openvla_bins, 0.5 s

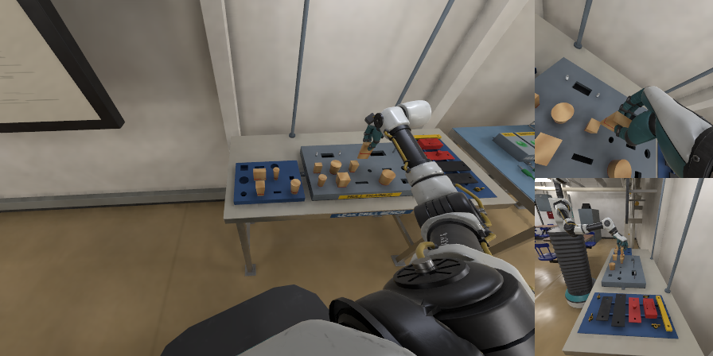R 397 -130 793, 0 66 75, 2 -75 66, 13, tips 15 31 124, 23 60 125, 7 60 125, -10 42 56, -22 41 51. Base. Head -23 49. Camera 672, 0 -66 -75

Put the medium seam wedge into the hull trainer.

129 128 128 128 128 128 0 128 128 128 128 128 128 128 128 128 128 128 128 128 128 128 89 68 136 128 128
